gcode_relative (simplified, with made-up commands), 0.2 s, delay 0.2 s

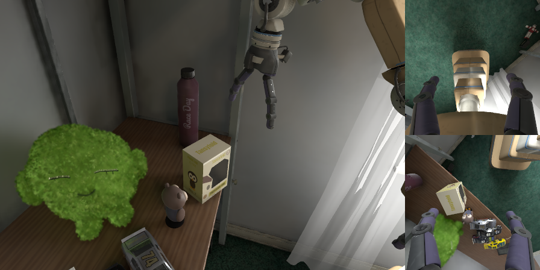R 366 -470 1081, 12 1 -99, -5 100 1, 126, tips 0 -75 146, 0 74 147. L 282 -32 976, 0 0 -100, 0 -100 0, 126, tips 0 75 146, 0 -74 147. Camera 729 -17 1394, -38 -73 -57, -89 45 2

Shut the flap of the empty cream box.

M2
